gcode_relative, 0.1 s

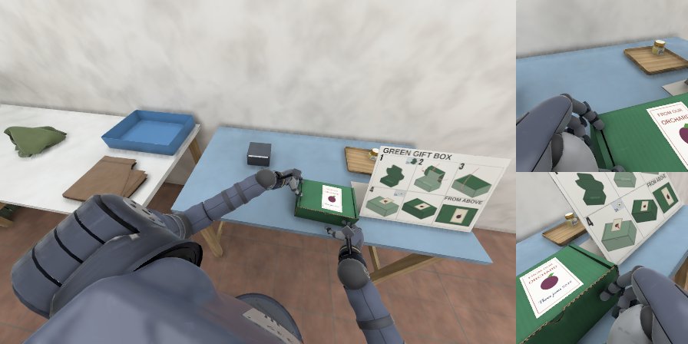R 515 -37 58, 47 60 -64, 79 -62 0, 40, tips 15 9 125, 16 84 126, 7 44 75, -10 41 66, -21 39 60. L 573 148 90, 23 -56 -79, -94 -34 -3, 34, tips 19 -13 124, 16 -82 125, 7 -43 73, -9 -40 65, -22 -39 59. Base. Head 35 48. Camera 113 45 675, 55 38 -74, 57 -82 0

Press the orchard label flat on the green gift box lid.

T1 G91 G1 X-5.1 Y-5.2 Z2.9 A0.0 B0.0 C0.0 S52.0
T1 M100 (index) -0.3 1.5 -0.5
T2 G91 G1 X-0.3 Y0.2 Z3.1 A0.0 B0.0 C0.0 S46.6
T2 M100 (thumb) -0.5 1.4 0.0
T2 M100 (index) 0.0 -1.2 0.0
